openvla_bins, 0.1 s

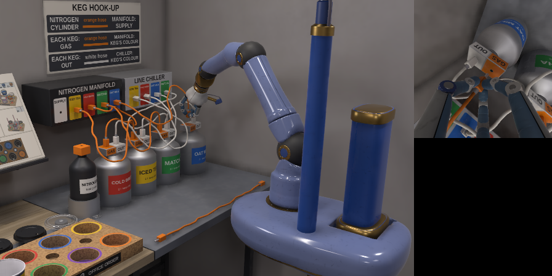R -73 -103 2090, -32 62 72, -59 46 -66, 8, tips 0 -15 146, 5 3 142, -13 8 146. Base. Camera 702, 2 -97 -26

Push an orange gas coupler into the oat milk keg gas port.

128 130 128 129 128 130 0 128 128 128 128 128 128 128 128 128 128 128 128
